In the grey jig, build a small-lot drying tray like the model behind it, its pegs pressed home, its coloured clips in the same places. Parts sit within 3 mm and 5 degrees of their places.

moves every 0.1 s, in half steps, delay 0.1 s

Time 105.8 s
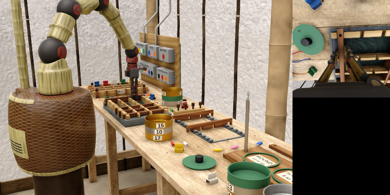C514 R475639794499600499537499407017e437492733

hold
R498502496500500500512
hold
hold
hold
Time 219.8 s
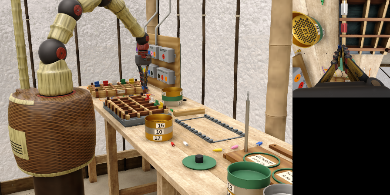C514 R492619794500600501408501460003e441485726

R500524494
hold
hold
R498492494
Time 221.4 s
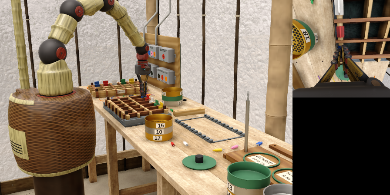C514 R492632791500600500407500463003e444492729

R498504496500500500509
hold
hold
hold
R500496498
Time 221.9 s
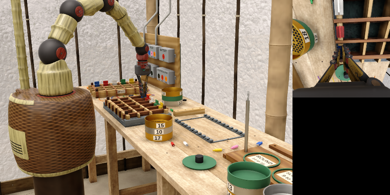C514 R492633791500600499407499462009e444493729

R498490496
R498464496
R498432496502500500540
R494404496502500500540
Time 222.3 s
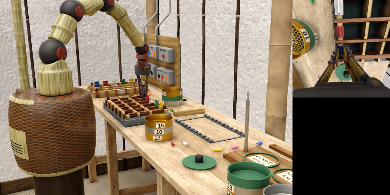C514 R491631791500600499407499462015e443491729

R486396489500500500540
R475396487500500500540
R465406484500500500540
R459424482500500500538
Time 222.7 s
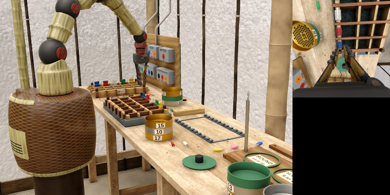C514 R489612790500600500407500462022e438479722

R465444482
R478470489
hold
hold
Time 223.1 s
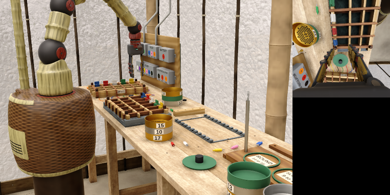C514 R482601787501600501407501462057e431470716

hold
hold
hold
hold
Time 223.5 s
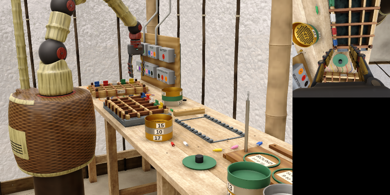C514 R482601787500600500407500462060e431471716

R500496496
hold
hold
hold
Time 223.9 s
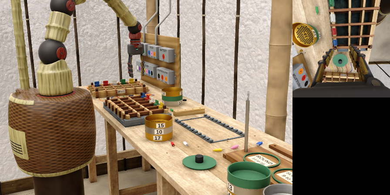C514 R482601787500600500407500462060e431471716

hold
hold
hold
hold
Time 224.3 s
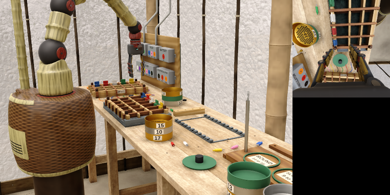C514 R482601787500600500407500462060e431470716

hold
hold
hold
hold
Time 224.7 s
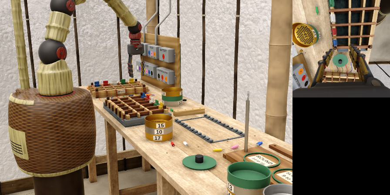C514 R482601787500600500407500462060e431470716

done
